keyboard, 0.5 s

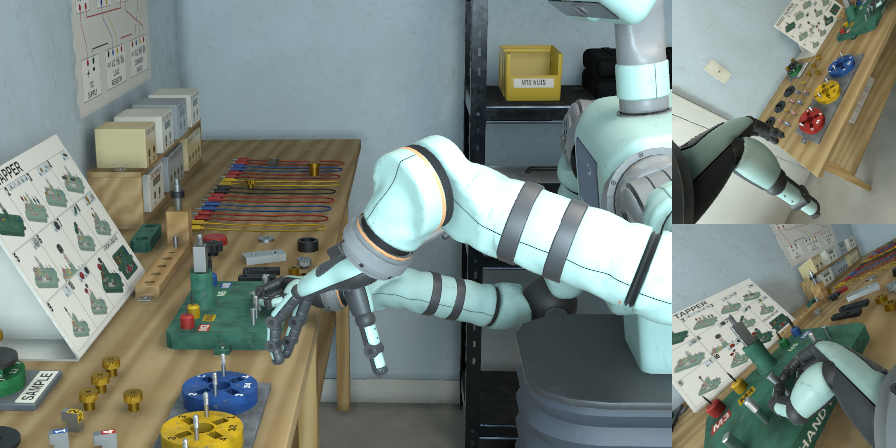R -140 579 1698, -87 23 -43, -43 7 90, 1, tips 15 29 91, 16 46 92, 5 38 54. L -11 392 990, 0 100 0, 91 0 -41, 81, tips 13 10 103, 18 -89 104, 3 -90 105. Base. Camera 617, 0 26 97, 100 1 0

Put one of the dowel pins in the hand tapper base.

R> d3 f4 w1 x1
